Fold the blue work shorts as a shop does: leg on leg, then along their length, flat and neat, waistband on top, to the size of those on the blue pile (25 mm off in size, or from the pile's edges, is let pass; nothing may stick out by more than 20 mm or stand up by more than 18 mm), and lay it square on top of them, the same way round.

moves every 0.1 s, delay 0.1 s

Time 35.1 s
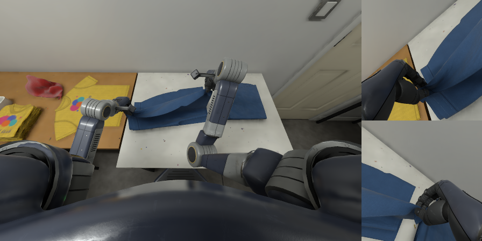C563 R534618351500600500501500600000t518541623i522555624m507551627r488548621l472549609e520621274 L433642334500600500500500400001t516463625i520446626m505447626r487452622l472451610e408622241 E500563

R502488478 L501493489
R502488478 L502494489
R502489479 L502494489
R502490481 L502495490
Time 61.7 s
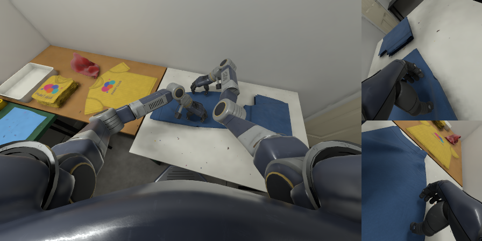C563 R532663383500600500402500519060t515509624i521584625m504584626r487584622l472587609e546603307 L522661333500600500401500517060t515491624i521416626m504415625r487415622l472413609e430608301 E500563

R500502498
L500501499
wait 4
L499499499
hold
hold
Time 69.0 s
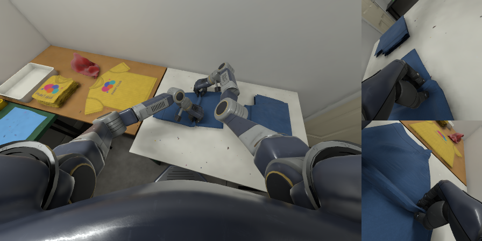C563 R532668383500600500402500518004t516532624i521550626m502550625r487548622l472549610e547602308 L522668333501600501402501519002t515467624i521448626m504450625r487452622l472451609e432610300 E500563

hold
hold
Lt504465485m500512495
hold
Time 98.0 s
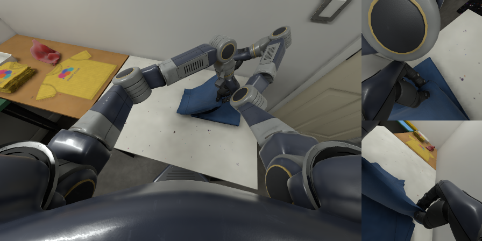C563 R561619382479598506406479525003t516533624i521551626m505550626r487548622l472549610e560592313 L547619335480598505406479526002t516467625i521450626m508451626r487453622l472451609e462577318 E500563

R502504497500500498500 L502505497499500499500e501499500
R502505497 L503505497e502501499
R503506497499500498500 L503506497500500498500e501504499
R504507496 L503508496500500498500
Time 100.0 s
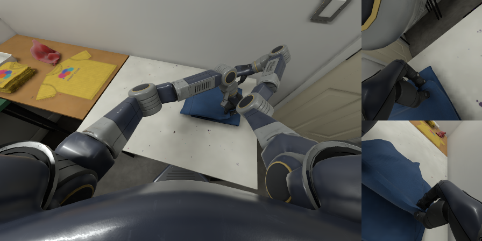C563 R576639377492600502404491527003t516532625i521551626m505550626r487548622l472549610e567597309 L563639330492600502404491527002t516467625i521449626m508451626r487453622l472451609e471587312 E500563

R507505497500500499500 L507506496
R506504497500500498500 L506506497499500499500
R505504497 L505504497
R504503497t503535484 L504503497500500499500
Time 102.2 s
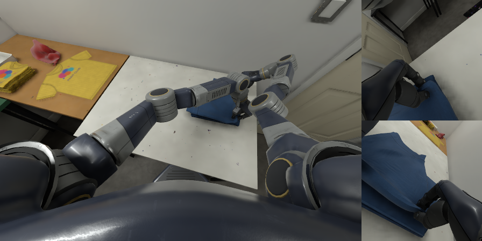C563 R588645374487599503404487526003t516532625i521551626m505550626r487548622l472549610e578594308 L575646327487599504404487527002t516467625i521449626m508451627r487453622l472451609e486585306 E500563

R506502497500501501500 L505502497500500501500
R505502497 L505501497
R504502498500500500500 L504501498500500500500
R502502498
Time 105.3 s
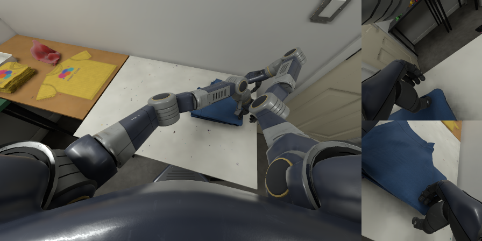C563 R599644371509600497404510527038t515520624i521574625m504573625r488574622l473575610e577595307 L586644323509600497404509527038t515480625i521426625m504426625r488426621l472424609e486588304 E500563

R503498497499500496500 L503499497499500496500
R501499498
Lt500499499
hold
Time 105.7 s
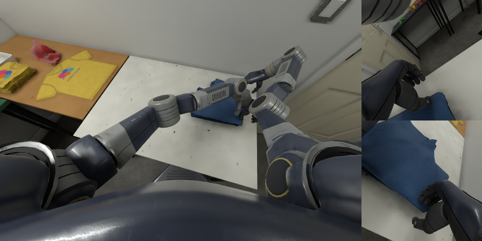C563 R601644370514599496405514527038t515520624i521574625m504573625r488574622l473575610e577595307 L588644323514599496405514527038t515479625i521426625m504426625r488426621l472424609e486589303 E500563

hold
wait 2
Re509501496 Lt500501500
Re514502492
Re515501492 L499499499
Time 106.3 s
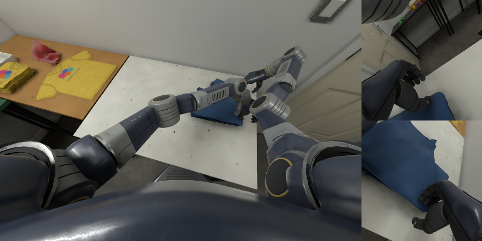C563 R601644371514599496405514526038t515520624i521574625m504573625r488574622l473575610e579595307 L588644323514599496405514527037t515479624i521426625m504426625r488426621l472424609e486589303 E500563

Re514499493
R499499498e514499493
Re514497494
Re514496494
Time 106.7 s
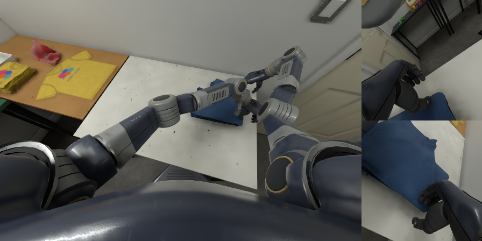C563 R601644370514599496405515526038t515520624i521574625m504573625r488574622l473575610e585596303 L588644323514599496405514527038t515480624i521426625m504426625r488426621l472424609e486589303 E500563

Re514495495
Re514494495
Re513493495
Re513492496
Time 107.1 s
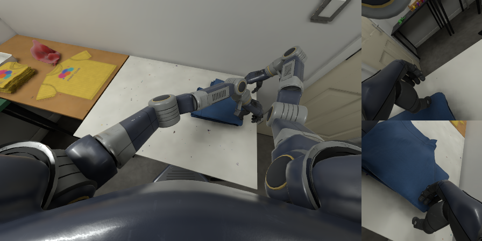C563 R601644370514599496405515526038t515520624i521574625m504573625r488574622l473575610e591595300 L588644323514599496405514527038t515480624i521426625m504426625r488426621l472424609e486589303 E500563

Re512491496
Re512490497
Re511489497
Re511488498
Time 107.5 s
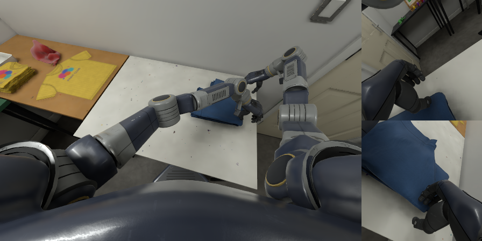C563 R601644370514599496405515527038t515520624i521574625m504573625r488574622l473575610e596592297 L588644323514599496405514527038t515480624i521426625m504426625r488426621l472424609e486589303 E500563

Re510487499
Re509487499
Re508487500
Re507486501
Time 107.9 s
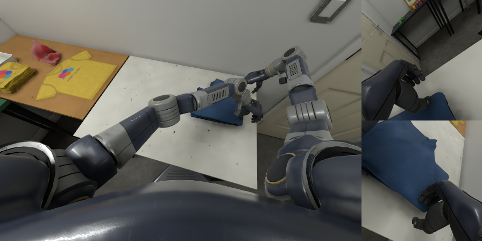C563 R601644370514599496405515527038t515520624i521574625m504573625r488574622l473575610e601587295 L587644323514599496405514527038t515480624i521426625m504426625r488426621l472424609e486589303 E500563

R499498499e506486501
R499495498e504490501 L498495498t500501500
R499492498 L498492498t500501501
R499489498 L498489499
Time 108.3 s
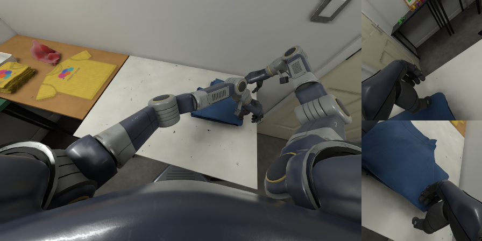C563 R601643370514599496405514527038t515520624i521574625m504573625r488574622l473575610e605582295 L587643323514599496405514527038t515480624i521426625m504426625r488426621l472424609e486589304 E500563

R499488498 L498488498t500499500
R500488497 L497487498
R500488497 L496487498
R500488496501500501500 L494486499501499500500
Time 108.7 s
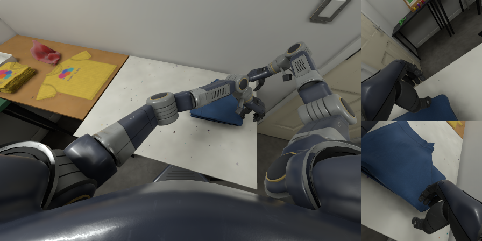C563 R601639370514599496405514527038t515520624i521574625m504573625r488574622l473575610e606581294 L587638322514599496405514527038t515480625i521426625m504426625r488426621l472424609e484588305 E500563

R500488495501500502500 L492485499
R500488493501501503500 L486484501500499501500
R501489490501501503500 L480484502
R500490487501501504500 L472483504500499501500e475498513
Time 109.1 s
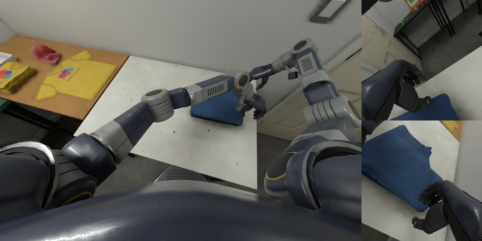C563 R602634368511599497404511527038t515520624i521574625m504573625r488574622l473575610e608580291 L583632323513599497404513526038t515479624i521426625m504426625r488426621l472424609e480588308 E500563

R500490485501501504500 L466483505500499501500e470498514
R499490484501501504500 L465486506500499501500
R499491484501501504500 L478492504
R499495489501501503500 L492497500
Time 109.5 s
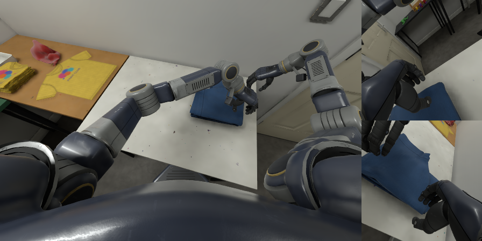C563 R602630363505600499404505529038t515520624i521574625m504573625r488574622l473575610e612582285 L570625326512599498404512524038t515479624i521426625m504426625r488426621l472424609e466588314 E500563

hold
L500500499
R499499500
hold
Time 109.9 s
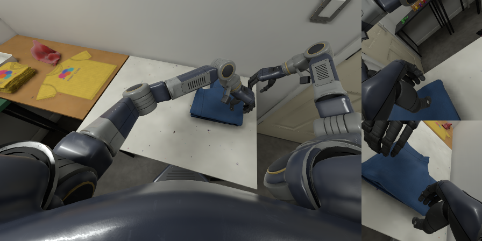C563 R602629360502600500405502530038t515520624i521574625m504573625r488574622l473575610e613584282 L569625326512599497404512524038t515479624i521426625m504426625r488426621l472424609e465588314 E500563

hold
hold
L493499500
L486498502
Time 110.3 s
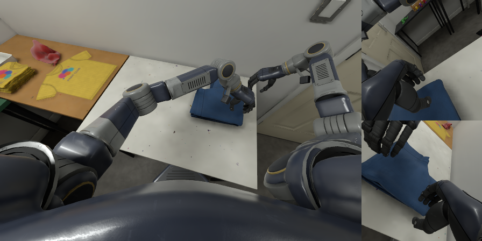C563 R602629360502600499405502530038t515520624i521574625m504573625r488574622l473575610e613583282 L569625326512599497404512524038t515479624i521426625m504426625r488426621l472424609e465588314 E500563

L481497504
L478496504499499499500
L475496505
L473497506e478503501
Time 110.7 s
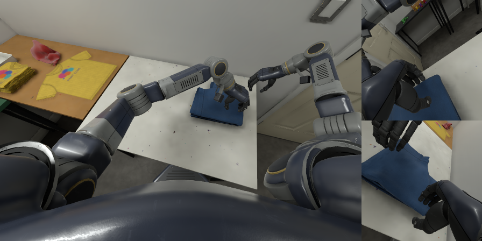C563 R602629360502600499405503530038t515520624i521574625m504573625r488574622l473575610e613583282 L561624328512599497404513523038t515479624i521426625m504426625r488426621l472424609e459590314 E500563

L470498506e476503501
Re501496502 L468498507499499499500e474506499
L466498508
L465498508499500499500
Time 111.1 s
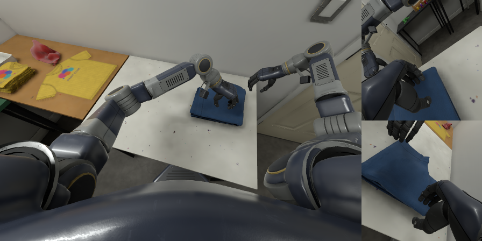C563 R602629360502600499404502530038t515520624i521574625m504573625r488574622l473575610e614583282 L549623331513599496403514522038t515479624i521426625m504426625r488426621l472424609e447592314 E500563

L464499508499500499500
L463500509500499499500
L463501509500499499500e474505492
L463502509499499499500
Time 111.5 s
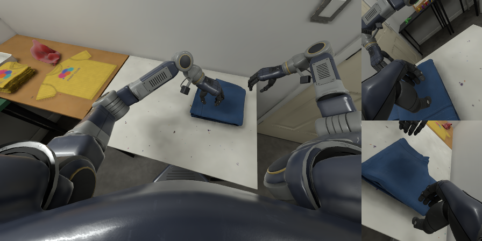C563 R602629360502600499405503530038t515520624i521574625m504573625r488574622l473575610e614582282 L534623336515599496404516521038t515479624i521426625m504426625r488426621l472424609e436596311 E500563

L464504508499499499500
L465505508
L466506508499500499500
L468506507499499499500e483504490
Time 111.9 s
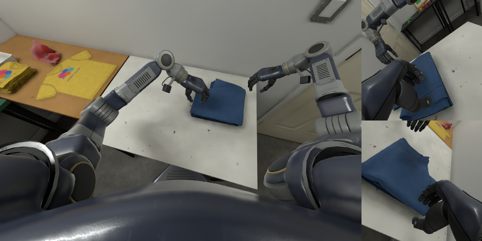C563 R602629360502600499405502530038t515520624i521574625m504573625r488574622l473575610e614582282 L518625340517598495404518520038t515479624i521426625m504426625r488426621l472424609e426600307 E500563

L471506507
L473507506
L475507506500499499500
L478506505
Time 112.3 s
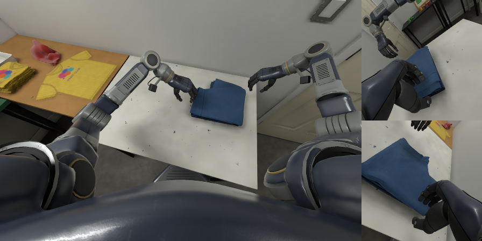C563 R602629360502600499405503530038t515520624i521574625m504573625r488574622l473575610e614582282 L506628343518598495404519519038t515479624i521426625m504426625r488426621l472424609e419602302 E500563

L482505504499500499500
L485504503
L491502501
hold
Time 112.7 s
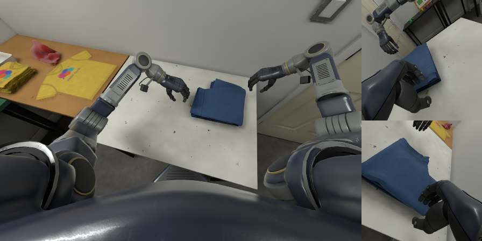C563 R602629360502600499405503530038t515520624i521574625m504573625r488574622l473575610e614582282 L498630346520598494404521518038t515479624i521426625m504426625r488426621l472424609e416603299 E500563

hold
R498499496 L501499500500497501500
R497499494 L503498501500495501500
R497499493 L505498502500494501500
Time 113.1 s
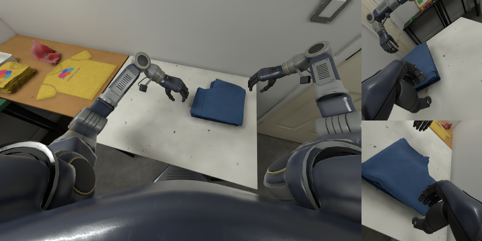C563 R602629360502600499405502530038t515520624i521574625m504573625r488574622l473575610e614583281 L497630346519598494403520516038t515479624i521426625m504426625r488426621l472424609e416604299 E500563

R496499493 L506498502500493501500e499497502
R495499492 L506498503499491502500
R496499490500499501500 L506498504499490502500
R496500489 L508499504499490502500
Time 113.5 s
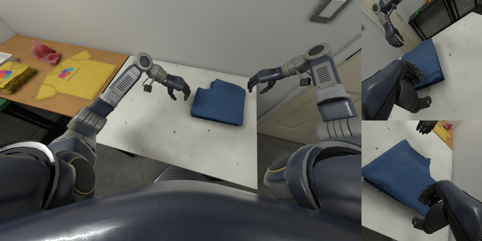C563 R601629357503600500405503530038t515520624i521574625m504573625r488574622l473575610e615584278 L500630348518598495402518505038t515479624i521426625m504426625r488426621l472424609e415603299 E500563

R495500489 L509499505500489502500
R494499489 L509498506500488502500
R494499489 L509498506499488502500
R494500488 L510498506499487502500
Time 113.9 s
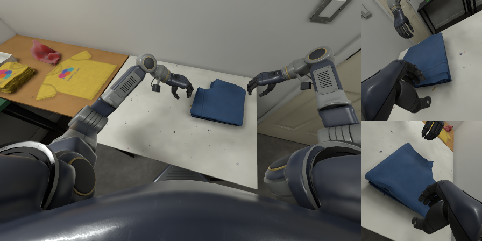C563 R599629353502600500404502529038t515520624i521574625m504573625r488574622l473575610e616586274 L504629350515599497402514488038t515479624i521426625m504426625r488426621l472424609e417602300 E500563

R494500487500500501500 L511499506499486503500
R494500487 L511499507499486503500
R494500487 L511499507499486503500
R494500487500499500500 L511499508499485503500e507493509
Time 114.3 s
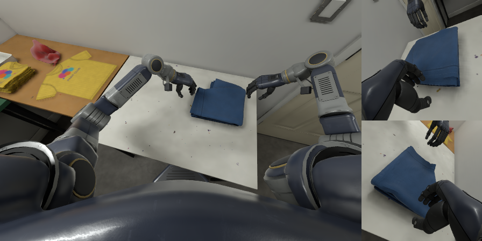C563 R597629348501600500404501529038t515520624i521574625m504573625r488574622l473575610e617589269 L509629354511599497406510468038t515479624i521426625m504426625r488426621l472424609e419601303 E500563

R493500487 L512499508499485502500e509492510
R493500487 L512499508500485502500
R494500487 L512500508500485502500
R494501487e501503490 L512501508500485502500
